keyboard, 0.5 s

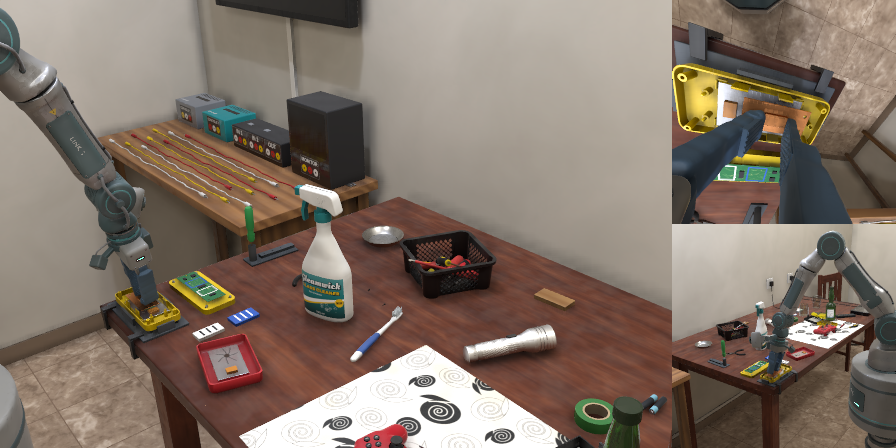R -439 737 1307, 2 97 23, -60 -17 78, 25. Base. Camera 780, -2 42 91, 100 5 0

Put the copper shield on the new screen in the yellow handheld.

> d1 f5 x4
